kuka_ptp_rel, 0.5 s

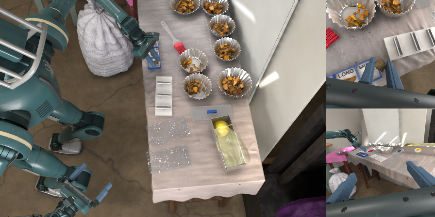R joints -38 51 29 128 -44 50 -82, 340 -237 150, 46 89 -7, 89 -46 7, 110. L joints 38 82 -47 123 -114 55 25, 450 325 63, 52 -18 -83, -32 -95 0, 23. Torso joints 245. Base. Camera 620 -572 1471, -6 43 -90, 99 17 1

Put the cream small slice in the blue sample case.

L: PTP_REL {A1 -4.03, A2 5.70, A3 -2.42, A4 -4.78, A5 12.71, A6 -11.01, A7 -21.74}
L: GRIP(21.8)
